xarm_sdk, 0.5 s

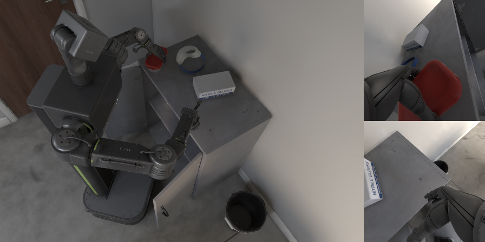R 415 195 1036, -44 65 -62, 66 -24 -71, 81, tips 13 -10 103, 18 89 104, 3 90 105, -11 90 102, -24 88 86. L 128 591 955, -3 16 -99, -100 8 5, 81, tips 12 15 101, 18 -97 100, 4 -93 103, -10 -93 100, -24 -87 86. Camera 484 -525 2223, -7 50 -86, 97 22 5
right.set_servo_cartesian([415.5, 195.0, 1035.9, -131.1, -18.8, 50.0])
right.set_gripper_position(850)
right.move_thumb(12.6, -10.4, 103.3)
right.move_index(17.7, 89.0, 104.3)
right.move_middle(3.3, 89.6, 105.3)
right.move_ring(-10.5, 89.9, 102.2)
right.move_little(-23.6, 87.9, 85.8)
left.set_servo_cartesian([128.4, 591.0, 955.2, 177.2, 9.2, -94.9])
left.set_gripper_position(850)
left.move_thumb(12.3, 14.6, 100.9)
left.move_index(18.1, -96.9, 100.1)
left.move_middle(3.9, -92.8, 102.9)
left.move_ring(-10.3, -92.8, 100.3)
left.move_little(-23.8, -86.8, 86.2)

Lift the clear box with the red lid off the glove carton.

right.set_servo_cartesian([402.3, 181.4, 1015.2, -119.3, -17.7, 39.8])
left.set_servo_cartesian([128.5, 591.3, 956.2, 177.1, 9.2, -94.9])
left.move_thumb(12.4, 15.9, 100.4)
left.move_index(17.9, -98.9, 98.5)
left.move_middle(3.7, -95.0, 101.7)
left.move_ring(-10.3, -94.0, 99.8)
left.move_little(-23.4, -87.6, 85.3)
